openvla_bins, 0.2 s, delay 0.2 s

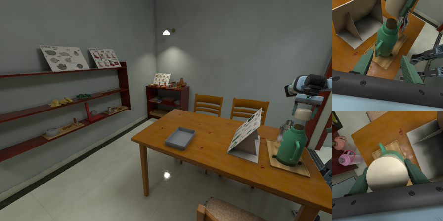R 807 29 819, -27 96 8, -70 -25 67, 72. L 791 93 634, 7 29 95, 100 3 -8, 60. Base. Camera 1413, -1 -93 -36

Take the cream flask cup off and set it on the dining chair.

142 123 163 128 135 131 115 128 128 128 128 128 128 139 128 128 128
